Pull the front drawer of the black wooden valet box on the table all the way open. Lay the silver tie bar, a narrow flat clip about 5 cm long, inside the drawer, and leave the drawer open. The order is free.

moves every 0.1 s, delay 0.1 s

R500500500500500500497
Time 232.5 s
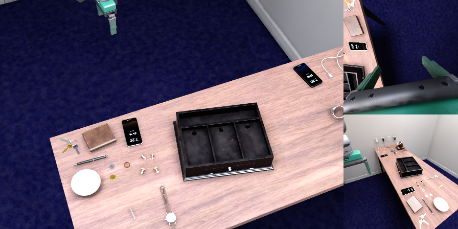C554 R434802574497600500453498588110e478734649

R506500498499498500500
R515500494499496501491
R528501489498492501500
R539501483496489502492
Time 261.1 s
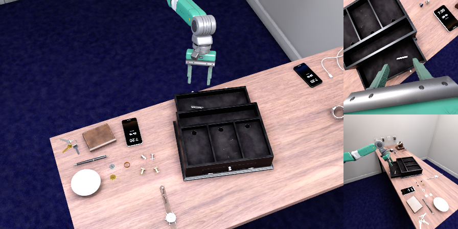C554 R523843532494590456401500513064e497804638

hold
hold
hold
hold
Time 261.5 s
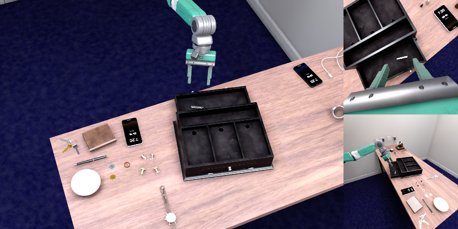C554 R522843532494590456401500513064e497804638

done
